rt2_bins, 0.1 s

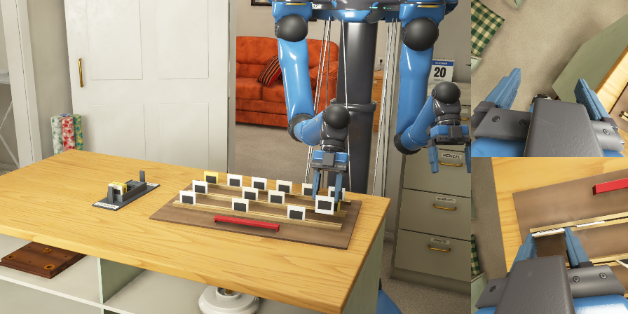R 611 16 92, 44 0 -90, -2 -100 0, 49. L 411 343 147, 45 17 -88, 36 -93 0, 94. Base. Camera 1997 205 629, -91 -29 -30, -31 95 1

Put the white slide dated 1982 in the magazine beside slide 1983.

0 127 112 132 128 128 128 135 128 128 128 128 128 128 0 128 128 128
